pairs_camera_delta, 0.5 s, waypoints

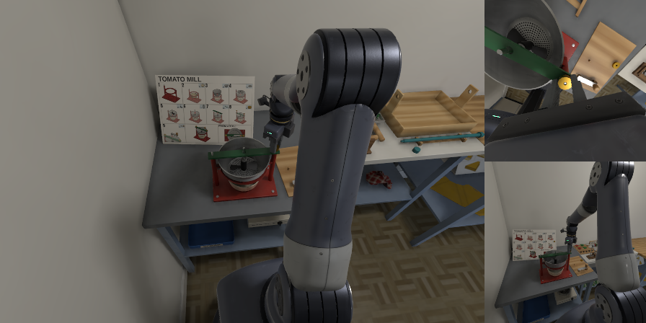R 113 -51 772, 0 63 78, 59 -63 51, 24. Base. Head -12 51. Camera 777, 0 -63 -78

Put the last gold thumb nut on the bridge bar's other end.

position x=+0 y=+0 z=+0 rotation rx=+0.0 ry=-0.3 rz=-0.3 grip=+18 | base forward=+0 left=+0 turn_left=+0.0 | head pan=+0.1 tilt=+0.0
